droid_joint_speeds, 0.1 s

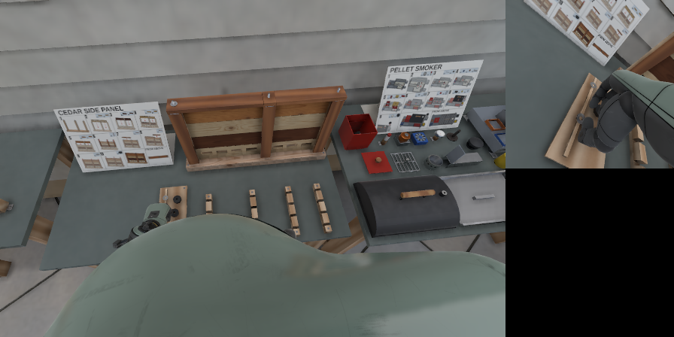R joints -34 0 83 -34 -61 62, 517 185 726, 2 -1 -100, 95 -31 2, 12, tips 23 34 129, 24 78 131, 8 52 89, -13 48 80. Torso joints 725. Base. Head -24 60. Camera 91 -27 1688, 46 -20 -87, -40 -92 0

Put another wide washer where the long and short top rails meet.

[-0.01, 0.05, -0.27, -0.07, 0.18, 0.15, 0.90, 0.000, 0.000, 0.000, 0.000, 0.000, 0.000, 0.000, 0.000, 0.000, 0.000, 0.000, 0.000, -0.001, 0.000, 0.000, 0.00, 0.00, 0.00]
